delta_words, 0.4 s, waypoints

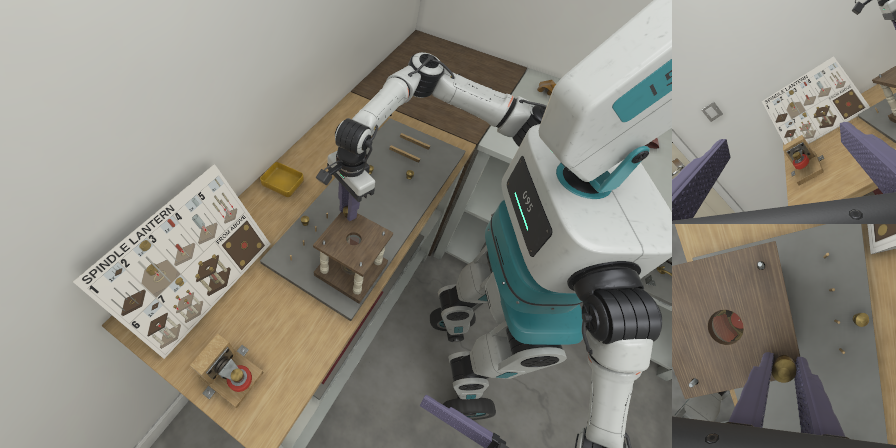R 44 814 620, 0 100 0, -57 0 82, 26. L 135 697 82, -83 7 55, 53 40 75, 128. Base. Camera 1012, 1 82 58, 100 -2 0

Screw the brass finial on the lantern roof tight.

R right 0 cw 25 close 12 L right 0 B500500500
